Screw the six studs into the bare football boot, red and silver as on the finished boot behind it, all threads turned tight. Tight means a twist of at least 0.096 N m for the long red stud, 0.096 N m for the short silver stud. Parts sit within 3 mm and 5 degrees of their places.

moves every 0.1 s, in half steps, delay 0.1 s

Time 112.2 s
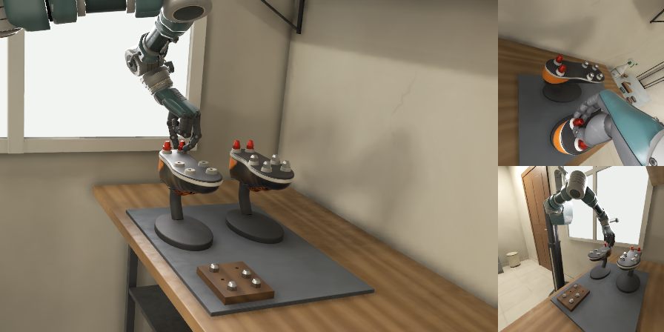C514 R469583612499600500596501471011t514534624i524561626m506561625r490540564l479540557e470495552

R498498500500556500500t504520493l500500498
R498498500500568500500r500500497l500500498
R496500499500574500500t506520493m499489495r500500497l500500498
R496500499500574500500
R496498499500570500500t509523491i498490496m499486493r500501497l500501498
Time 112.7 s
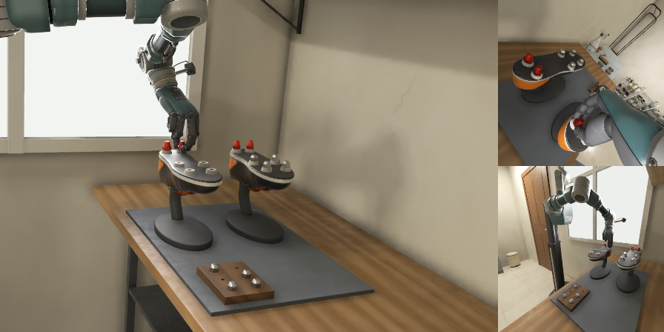C514 R469583612500600500569500428011t511535624i524559625m507562626r491540560l479540554e468500559

R496498501500564500500t509524491i497489496l500501498
R496498501500556500500t511526489i497488495m499485492
R496498501500550500500t512527488i497488495m498484492r499501499l500501499
R496498499502542500500t514527489e498510509
R496498499502538500500t516527489m498483492r499502499
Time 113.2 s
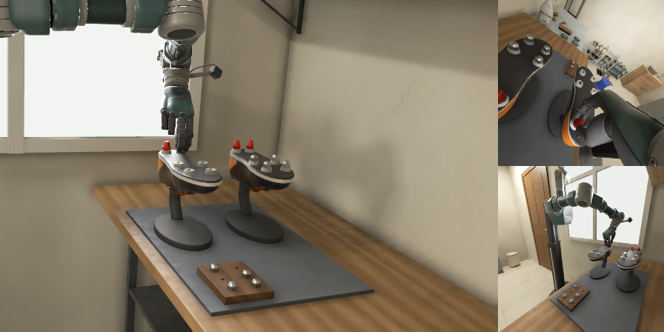C514 R469583612500600499521499402009t508536623i524558625m507562626r490541557l478541551e467505563

R496498499502532500500
R496498501500528502500t518527488
R496498501500524502500
R496498499500520500500t520528488m499482491
R498498498502512500500
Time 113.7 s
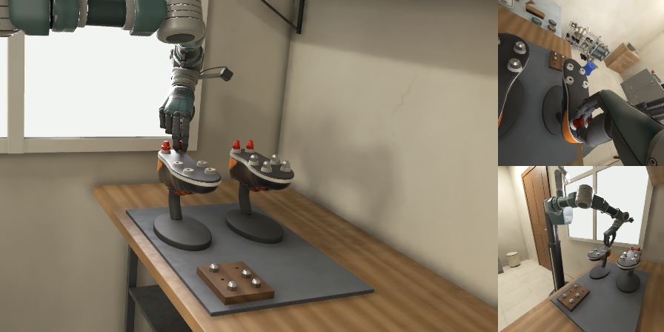C514 R469583612499600500494500400009t507536623i525558625m506562626r490543556l478542551e467507563

hold
Rt520528487i496487495
R498498498500502498500
hold
hold
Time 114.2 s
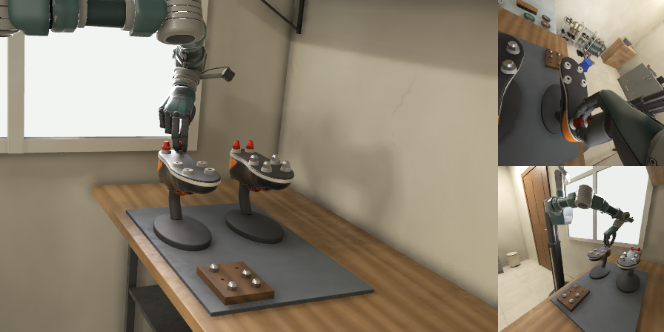C514 R469583612500600500489500401009t509536623i525558625m508562626r490543556l478542551e467507563

Rt514522492i497490496m498486493
Rt505507498i498496499m499495498
Rt500499500i500501500m500501500
Rm501502500
R496498501t502498500i500502500m501502500
Rt502498500i500503500m500502500
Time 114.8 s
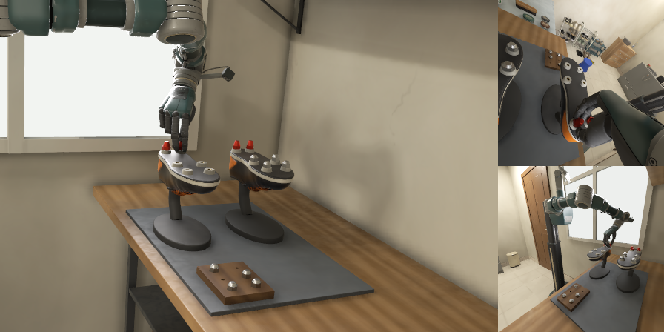C514 R469583612500600500489500401013t508534624i526560625m507564626r490543556l478542551e467507562

Rt502494500i500506500m500505500r500499501l500499501
Rt504493501i499508500m499505500r500499502l500500503
Ri498506500m499502499r500498506l500499504
Rt504498500i498502500r500499504l501497504
Ri499499500l501498505
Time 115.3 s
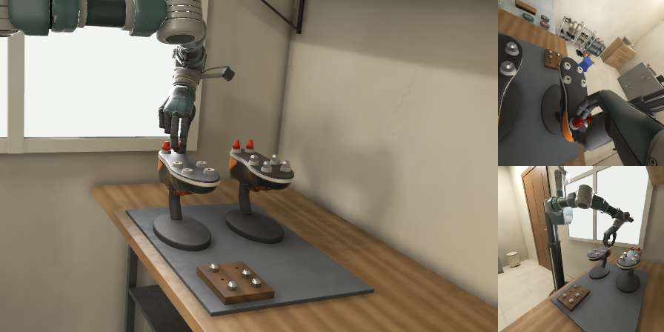C514 R469583612500600500488500401027t513526624i524568625m507568625r490541560l478541554e467507563

Rt502500500r500498503
Rr500498503
Rr500499503l501500502
hold
Rt500502500i500499500m500498500r500501502
R498498498500498500500t500504499
R498498498500494500500t500501500
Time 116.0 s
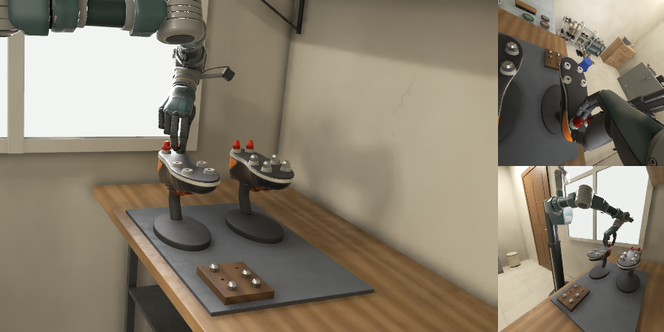C514 R469583612500600500488500401026t515526624i524567625m506568625r490539565l479539560e467507563

R498500498500488500500t500504500i500498500m500499500l500500499
R498500498500478500500t501509498i499496499m500496499r500501498l500500497
R498498498500460500500t500499500i500500501m500500501r500500501l500500499
R498498498500442500500i500501501m500501501r500500501l500500501
R498498498500434500500t499494501
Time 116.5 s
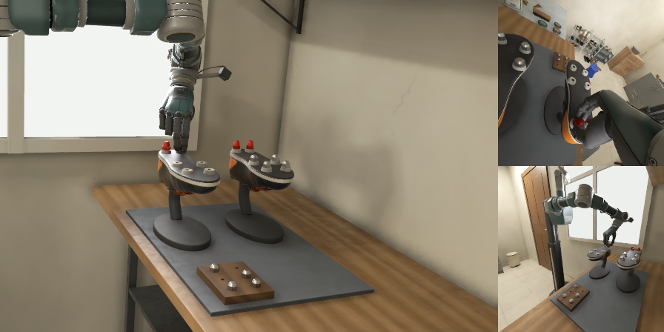C514 R469583612499600500506500400017t516532623i523564625m506564625r490540565l479539558e467506562

R496498501500434500500t500498501m500501500
R498498500500444498500
R498500500500454498500
R498498500500466500500
R496498499500478500500
